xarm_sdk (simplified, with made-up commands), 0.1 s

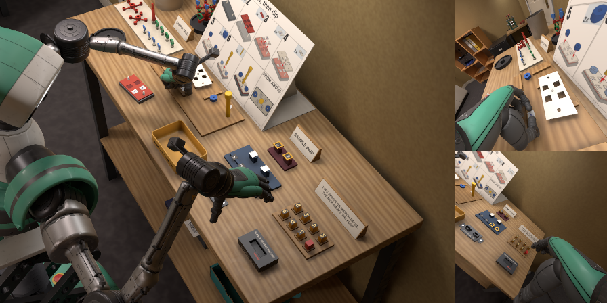R 364 -472 262, 0 0 -100, 100 0 0, 96, tips 15 -12 123, 21 106 124, 4 106 125, -13 107 122, -28 104 102. L 629 124 3, 17 0 -99, -2 -100 -1, 3, tips 18 -33 106, 19 -60 108, 6 -43 65, -9 -41 57, -21 -40 52. Base. Camera -129 -1064 1292, 41 52 -75, 79 -61 1
right.set_servo_cartesian([364.4, -471.7, 261.8, -180.0, 0.0, 90.0])
right.set_gripper_position(850)
right.move_thumb(14.9, -12.0, 123.1)
right.move_index(21.1, 105.6, 124.2)
right.move_middle(3.9, 106.3, 125.3)
right.move_ring(-12.5, 106.7, 121.6)
right.move_little(-28.2, 104.3, 102.2)
left.set_servo_cartesian([628.8, 124.1, 3.1, -179.6, -9.7, -1.3])
left.set_gripper_position(30)
left.move_thumb(17.9, -33.2, 105.9)
left.move_index(18.7, -59.9, 107.8)
left.move_middle(6.1, -43.3, 64.7)
left.move_ring(-9.4, -40.6, 57.3)
left.move_little(-21.2, -40.1, 52.0)
base.move(0.0, 0.0, 0.0)

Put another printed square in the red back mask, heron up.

right.set_servo_cartesian([364.9, -471.8, 261.5, -180.0, 0.0, 90.0])
left.set_servo_cartesian([628.9, 123.9, 2.7, -179.7, -9.5, -1.3])
left.set_gripper_position(0)
left.move_thumb(18.6, -43.2, 100.7)
left.move_index(20.3, -49.0, 102.5)
left.move_middle(6.1, -44.3, 62.7)
left.move_ring(-10.4, -41.6, 56.3)
left.move_little(-21.1, -40.8, 51.2)
base.move(0.0, -0.1, 0.0)
